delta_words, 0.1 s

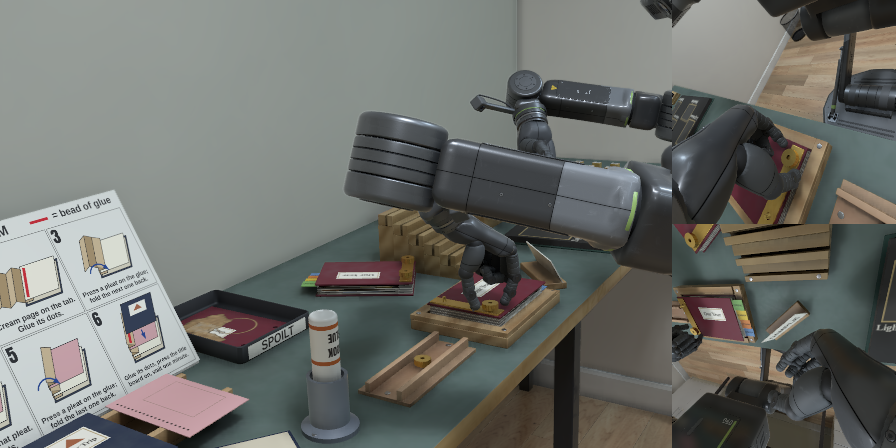R 364 313 1407, 15 12 -98, -14 98 10, 26, tips 16 26 125, 21 67 126, 4 67 125, -12 68 121, -27 69 110. L 205 436 1114, -1 100 0, -96 -1 -27, 20, tips 15 -23 124, 15 -71 125, 7 -44 74, -10 -41 65, -22 -40 58. Base. Camera 495, -2 26 96, 100 6 0

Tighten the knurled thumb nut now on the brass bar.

R down 1 tipaway 0i500500500m500500500r500500500l500500500 L near 1 ccw 25 open 1t500501500i500500500m500500500r500501501l500500500 B500500500
